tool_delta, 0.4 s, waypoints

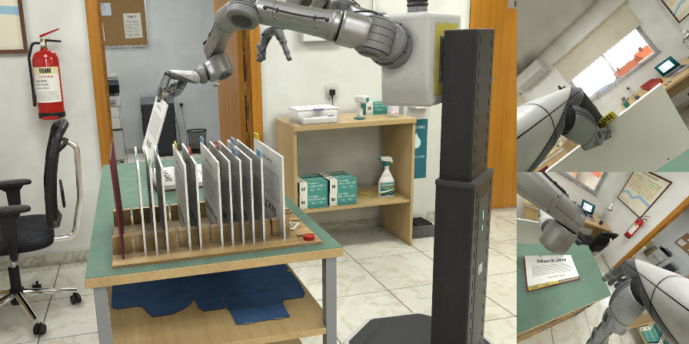R 53 50 2037, 0 100 0, -81 0 58, 104, tips 9 -10 133, 25 112 135, 7 113 135, -11 113 131. L -337 176 1912, -57 81 -16, 78 59 22, 0, tips 18 -45 133, 18 -59 135, 7 -49 68, -11 -46 60. Base. Camera 1333, -1 23 97, 100 3 0

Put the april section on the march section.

R500500500500500500500 L567541478517499498501t503470484i507532482m500501500r500500500
